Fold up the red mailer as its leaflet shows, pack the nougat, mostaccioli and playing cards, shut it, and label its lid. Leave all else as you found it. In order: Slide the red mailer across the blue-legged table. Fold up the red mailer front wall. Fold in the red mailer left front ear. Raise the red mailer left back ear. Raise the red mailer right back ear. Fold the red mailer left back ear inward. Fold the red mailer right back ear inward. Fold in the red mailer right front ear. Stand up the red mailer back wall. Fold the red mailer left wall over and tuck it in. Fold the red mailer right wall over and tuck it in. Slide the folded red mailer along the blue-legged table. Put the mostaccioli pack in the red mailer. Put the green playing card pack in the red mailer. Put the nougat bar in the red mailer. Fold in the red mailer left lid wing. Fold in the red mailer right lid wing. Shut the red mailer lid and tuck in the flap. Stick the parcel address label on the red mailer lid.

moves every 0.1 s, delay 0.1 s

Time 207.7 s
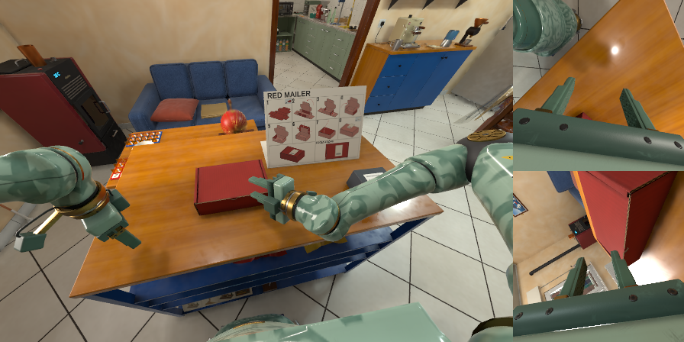C547 R501598328431535563511591461039e604549306 L426602296501600500425501566071e372526251 E491547

B493472495
B492468494
B490463494
B489459493
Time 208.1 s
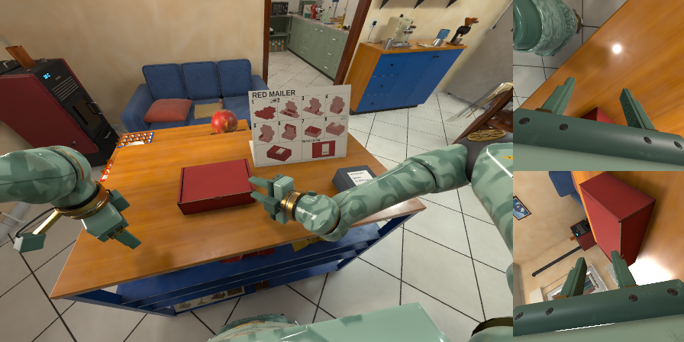C547 R501598328431535563510591461039e604549306 L426602296501600500425501566071e372526251 E491547

B488455492
B488452492
B487450491
B486448491
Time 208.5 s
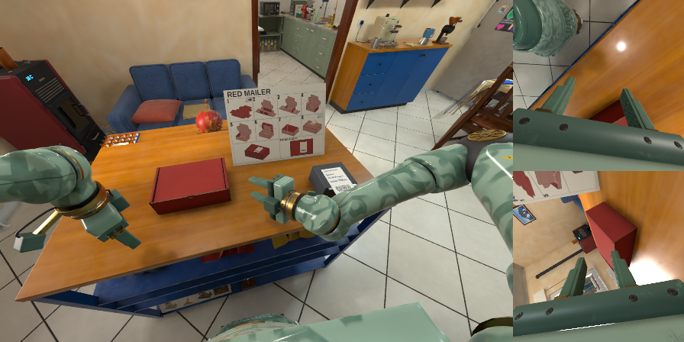C547 R501598328431535563510591461039e604549306 L425602296501600500425501566071e372526251 E491547

B487448491
B486448490
B486447490
B487449491
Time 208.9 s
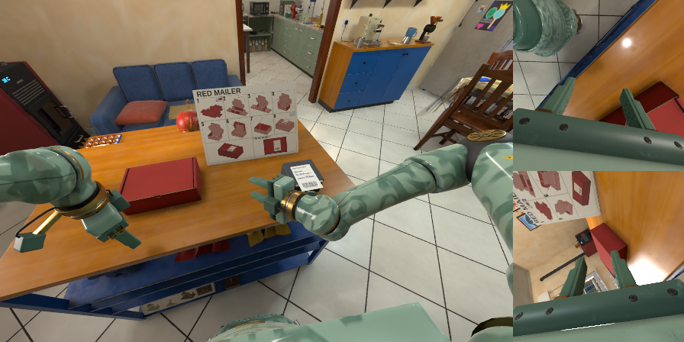C547 R501598328431535563510591461039e604549306 L426602296501600500425501566071e372526251 E491547

B487450492
B487452492
B488456492
B489459492
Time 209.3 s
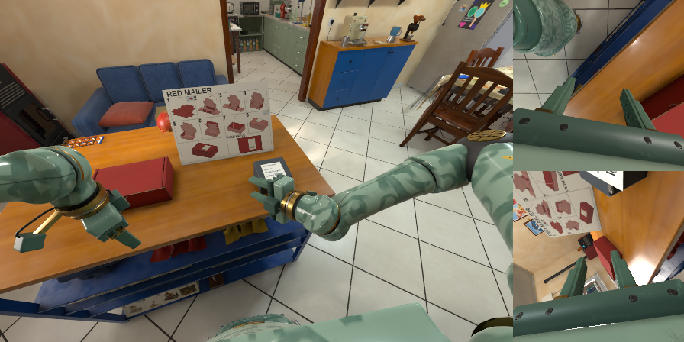C547 R501598328431535563510591461039e603549306 L425602296501600500425500566071e371526251 E491547

B491463493
R500500500 B492468495
B493473496
B494478496
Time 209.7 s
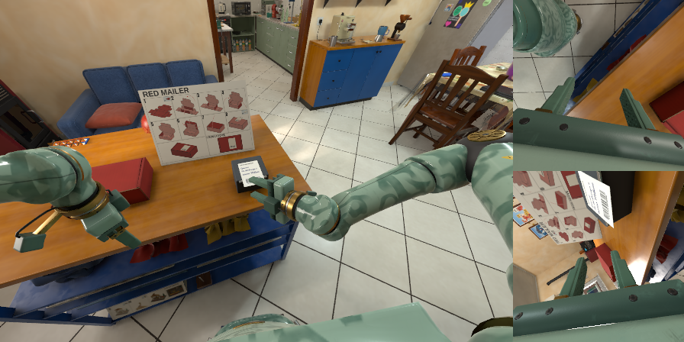C547 R501598328431535563510591461039e603549306 L425602296501600500425500566071e371526251 E491547

B496483497
B498489498
hold
hold
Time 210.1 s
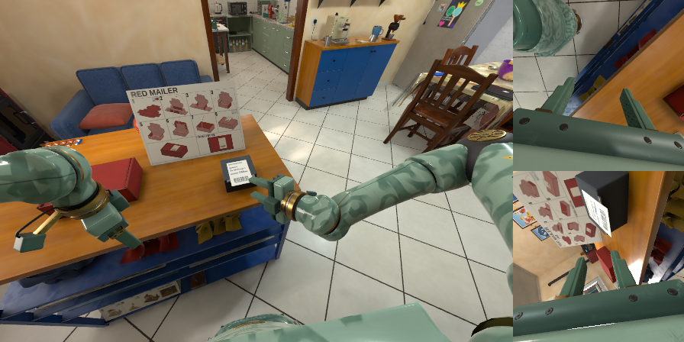C547 R501598328431535563510591461039e603549306 L425602296500600500425500566071e371526251 E491547

hold
hold
hold
R494512505
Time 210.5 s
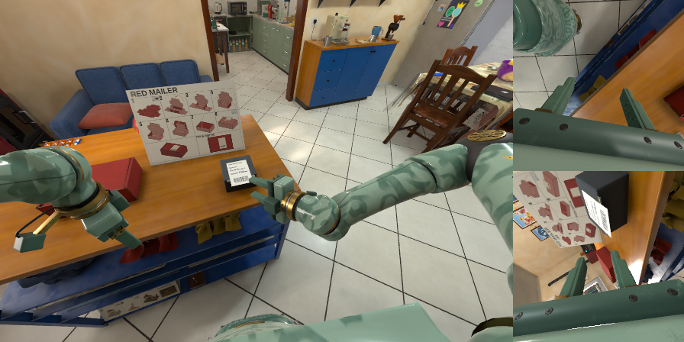C547 R501598328431535563510591461039e604549306 L425602296501600500425501566071e372526251 E491547

R487523510
R487522510
R490517508
R495509504
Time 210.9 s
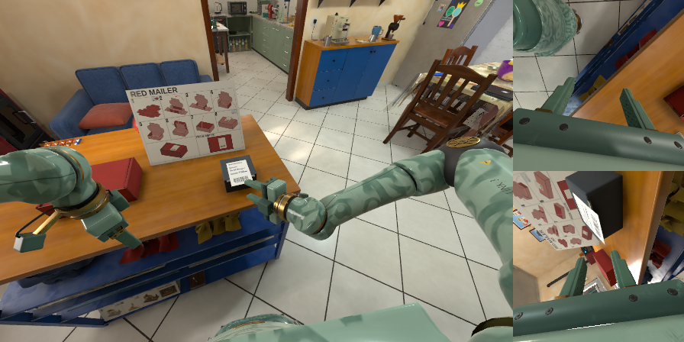C547 R497606332431535563510591461039e599554307 L426602296501600500425501566071e372526251 E491547

hold
hold
R497505509500499500500e495497503
R494510520e490498505
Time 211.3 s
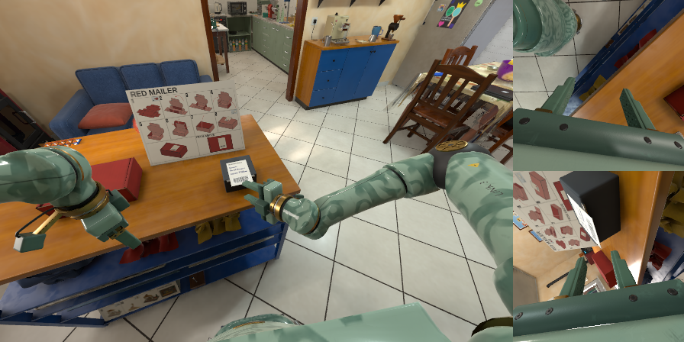C547 R495608333431535563510591461039e597556308 L425602296501600500425501566071e372526251 E491547

R492511524
R492509523
R494505518500499500500
R497501513500499500483
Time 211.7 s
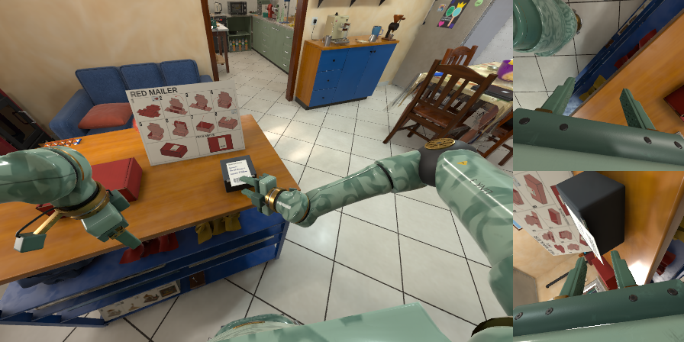C547 R492613343430535563511591461039e592556310 L425602296501600500425501566071e372526251 E491547

R498498508
R499496504500500499476
R499495501
R500498499
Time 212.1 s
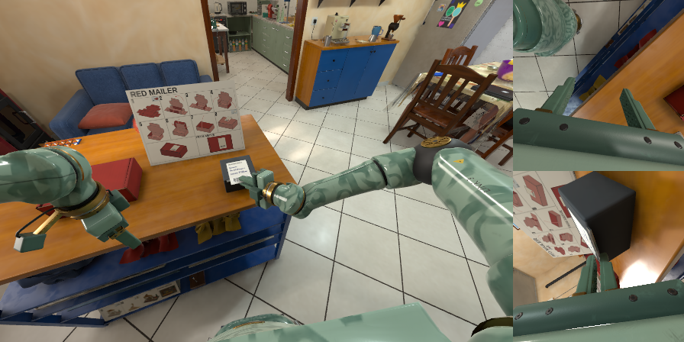C547 R491612347430534562511592462000e591555311 L425602296501600500425500566071e372526251 E491547

hold
R500498499
R500499499
hold
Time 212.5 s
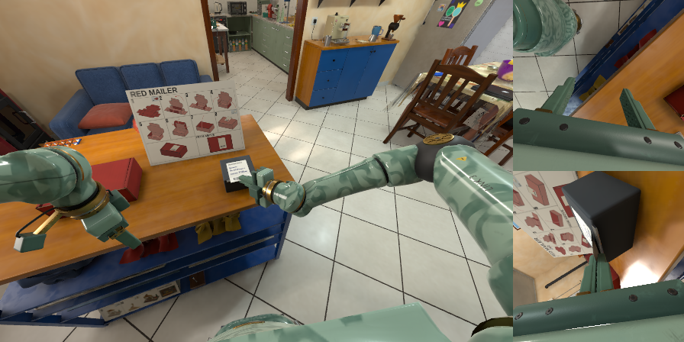C547 R491611347430535562512591461000e591554311 L425602296501600500425501566071e372526251 E491547

hold
hold
R502478493e504483502 L514497521503507496488
R503456488500501500500e509468502 L527493543505514493475
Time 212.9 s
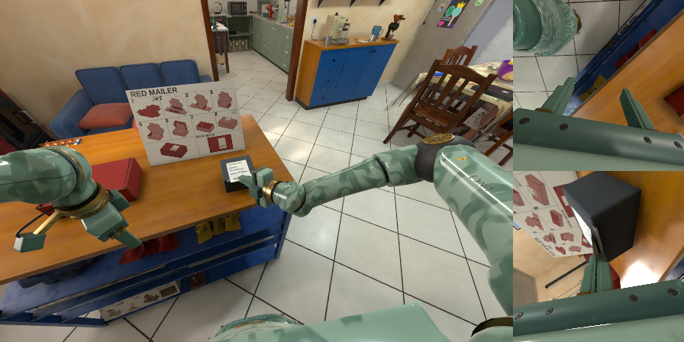C547 R491611347430535562512591461000e591554311 L425602296501600500425501566071e372526251 E491547

R505452492500503500500e508466501 L532492549506516492500
R503456498500505500500e504471501 L533492549507516491487
R500461506500508500500e497475503 L533492551507516491500
R499470512500509500500e493482503 L532492550507516491487
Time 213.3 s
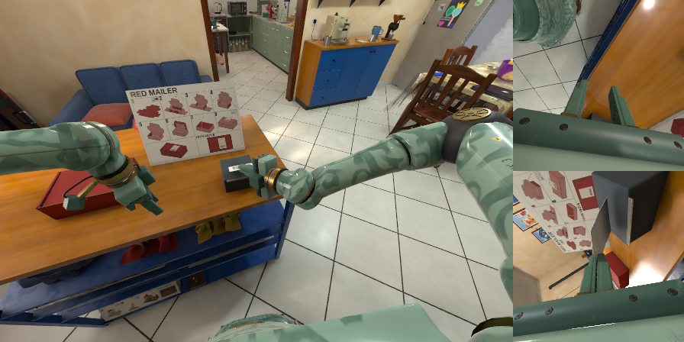C547 R492592344433535565510591460000e594541311 L438599316513599506442503582033e379526266 E491547

R499482509500506500500e495490502 L532492550508516491500
Re498496501 L533491550508516491489
L533491549507516491500
L531492547507515491492
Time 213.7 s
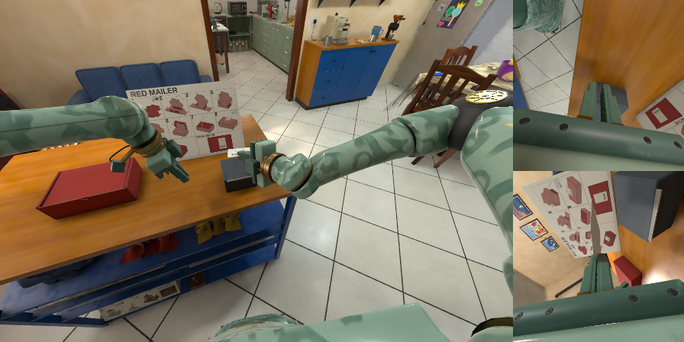C547 R492584348439536571507591459000e592536312 L453596338528596510465501594008e390530279 E491547

L527493540507513492500
L520495530506510494500
L511497517503506497500
hold
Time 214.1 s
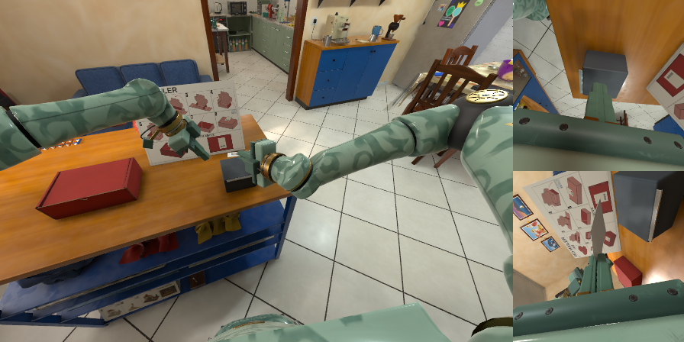C547 R492584348439536571506591460000e592536312 L465593355540591510484496599000e403536289 E491547

L501499500
L500499499501499500500
hold
hold
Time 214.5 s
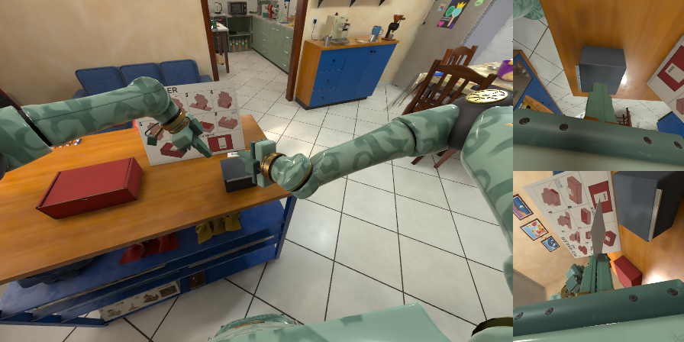C547 R492584348439536571506591460000e592536312 L466593357541591510486495599000e404537290 E491547

hold
B501504501
B503513503
L498500500 B506522505
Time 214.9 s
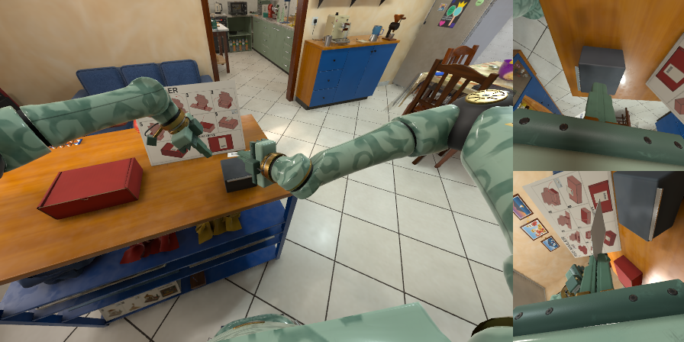C547 R492584348439535571506591460000e592536312 L465593357541591511485495599000e404537290 E491547

B508530507
B509539508
B511546509
B513552511
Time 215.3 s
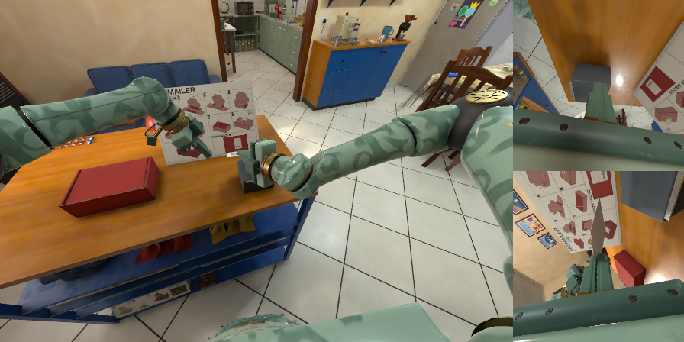C547 R492584348439535571506591460000e595536312 L465593357541591511485495599000e407537290 E491547

B514556512
B515562513
B515564514
B516565514
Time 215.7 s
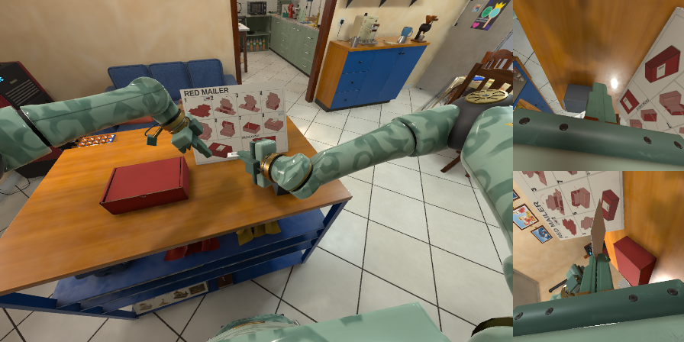C547 R492584348439536571506591460000e596536311 L466593357541591511485495599000e408537290 E491547

B516566514
B516566514
B515561513
B514557512
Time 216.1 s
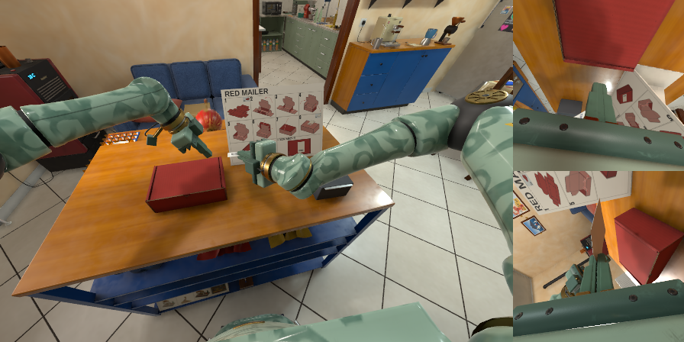C547 R492584348439536571507591460000e597536311 L466593357541591511485495599000e409537290 E491547

B513553512
B512548511
B510540509
B508533507
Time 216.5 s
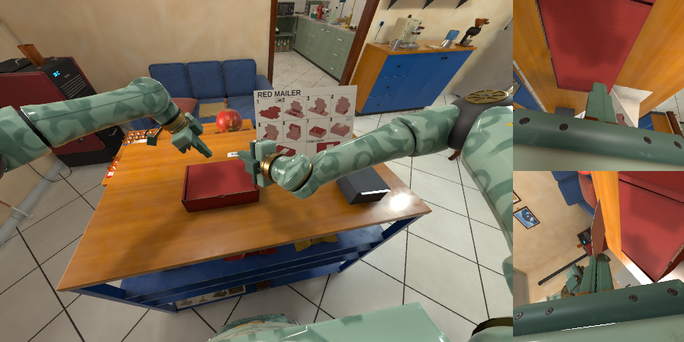C547 R492584348439536571507591460000e595536312 L466593357541590511485495599000e408537290 E491547

B506524505
B504515503
hold
hold
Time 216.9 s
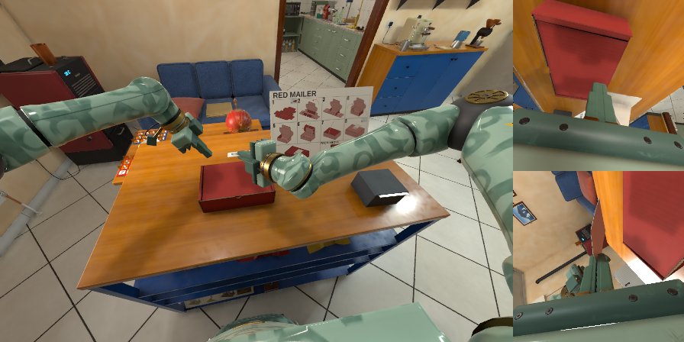C547 R492584348439536571507591460000e593536312 L466593357541591511485495599000e405537290 E491547

hold
hold
hold
hold
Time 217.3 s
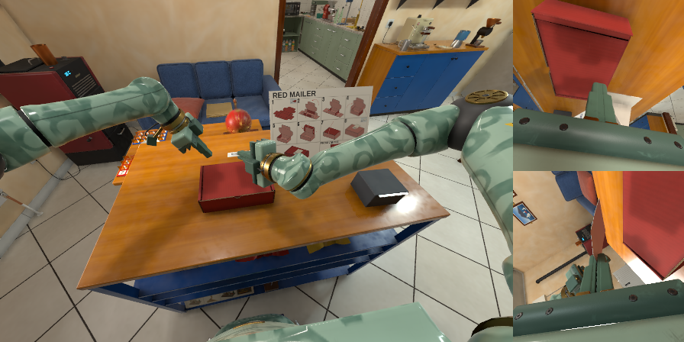C547 R492584348439536571506591460000e592536312 L466593357541591511485495599000e404537290 E491547

hold
R501511498 L511507500
R501523497 L520514501500499500500
R502527498 L520514501
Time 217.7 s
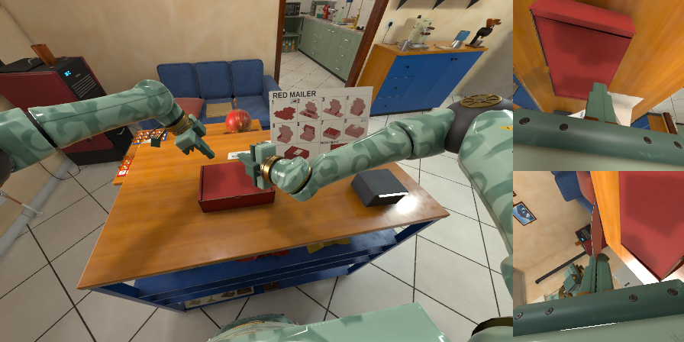C547 R492588347439536571507591460000e592537313 L469595357541591511485495599000e406537291 E491547

R502526498 L516510500
R501526494500499500500e498518499 L509506499
R501525492e497516499
R501519492 L500499500
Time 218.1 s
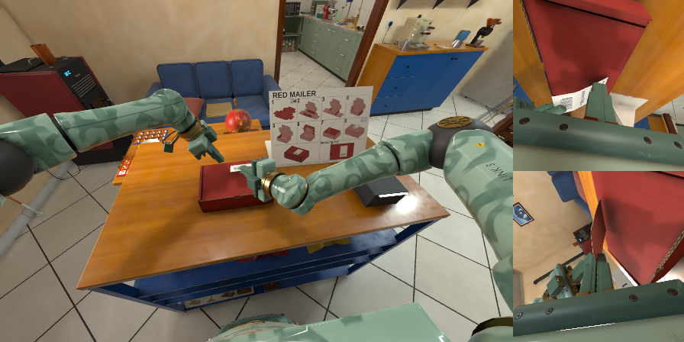C547 R493600346438536570507591460000e591547312 L474599357541591511485495599000e410540293 E491547

R502513493
hold
R500502498
hold
